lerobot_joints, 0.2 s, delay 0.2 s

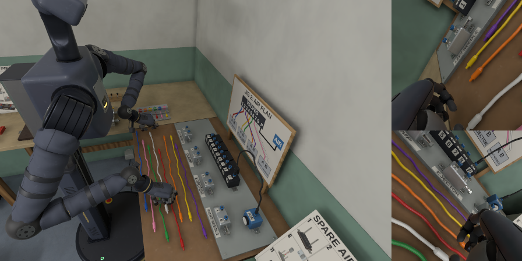R joints -36 26 -8 134 -10 -58 22, 317 -264 43, 9 -21 -97, 99 9 7, 11, tips 17 29 106, 18 65 108, 6 43 74, -10 40 66, -21 39 59. L joints 53 48 -127 136 -8 -106 108, 272 245 44, 3 34 -94, -99 -9 -7, 10, tips 17 -29 107, 18 -65 107, 7 -43 74, -10 -40 66, -21 -39 59. Torso joints 786. Base. Camera 304 -762 843, 19 75 -63, 98 -21 4
{"right_j1.pos": -36.1, "right_j2.pos": 26.1, "right_j3.pos": -8.2, "right_j4.pos": 133.9, "right_j5.pos": -10.2, "right_j6.pos": -57.7, "right_j7.pos": 21.6, "right_grip.pos": 11, "right_thumb_x.pos": 17.4, "right_thumb_y.pos": 28.7, "right_thumb_z.pos": 106.4, "right_index_x.pos": 17.6, "right_index_y.pos": 65.3, "right_index_z.pos": 107.8, "right_middle_x.pos": 6.0, "right_middle_y.pos": 43.3, "right_middle_z.pos": 74.1, "right_ring_x.pos": -9.7, "right_ring_y.pos": 39.9, "right_ring_z.pos": 65.8, "right_little_x.pos": -21.0, "right_little_y.pos": 39.2, "right_little_z.pos": 59.4, "left_j1.pos": 52.6, "left_j2.pos": 48.0, "left_j3.pos": -127.4, "left_j4.pos": 135.6, "left_j5.pos": -8.3, "left_j6.pos": -106.0, "left_j7.pos": 108.1, "left_grip.pos": 11, "left_thumb_x.pos": 17.1, "left_thumb_y.pos": -29.1, "left_thumb_z.pos": 106.6, "left_index_x.pos": 17.8, "left_index_y.pos": -65.3, "left_index_z.pos": 107.5, "left_middle_x.pos": 6.6, "left_middle_y.pos": -43.2, "left_middle_z.pos": 74.0, "left_ring_x.pos": -9.9, "left_ring_y.pos": -40.2, "left_ring_z.pos": 66.2, "left_little_x.pos": -21.4, "left_little_y.pos": -38.6, "left_little_z.pos": 59.1, "t1.pos": 786.0, "forward.pos": 0.0, "left.pos": 0.0, "turn_left.pos": 0.0}

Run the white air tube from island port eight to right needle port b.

{"right_j1.pos": -36.4, "right_j2.pos": 26.8, "right_j3.pos": -7.6, "right_j4.pos": 133.5, "right_j5.pos": -8.2, "right_j6.pos": -56.5, "right_j7.pos": 22.1, "right_grip.pos": 11, "right_thumb_x.pos": 17.4, "right_thumb_y.pos": 28.4, "right_thumb_z.pos": 107.1, "right_index_x.pos": 17.6, "right_index_y.pos": 64.9, "right_index_z.pos": 107.8, "right_middle_x.pos": 6.0, "right_middle_y.pos": 43.5, "right_middle_z.pos": 74.4, "right_ring_x.pos": -9.8, "right_ring_y.pos": 39.9, "right_ring_z.pos": 65.7, "right_little_x.pos": -21.5, "right_little_y.pos": 39.1, "right_little_z.pos": 58.8, "left_j1.pos": 52.1, "left_j2.pos": 47.7, "left_j3.pos": -126.9, "left_j4.pos": 134.9, "left_j5.pos": -8.0, "left_j6.pos": -106.0, "left_j7.pos": 108.5, "left_grip.pos": 10, "left_thumb_x.pos": 17.1, "left_thumb_y.pos": -29.1, "left_thumb_z.pos": 106.6, "left_index_x.pos": 17.8, "left_index_y.pos": -65.3, "left_index_z.pos": 107.4, "left_middle_x.pos": 6.6, "left_middle_y.pos": -43.2, "left_middle_z.pos": 74.1, "left_ring_x.pos": -9.9, "left_ring_y.pos": -40.2, "left_ring_z.pos": 66.3, "left_little_x.pos": -21.0, "left_little_y.pos": -38.7, "left_little_z.pos": 58.7, "t1.pos": 786.0, "forward.pos": 0.0, "left.pos": 0.0, "turn_left.pos": 0.0}
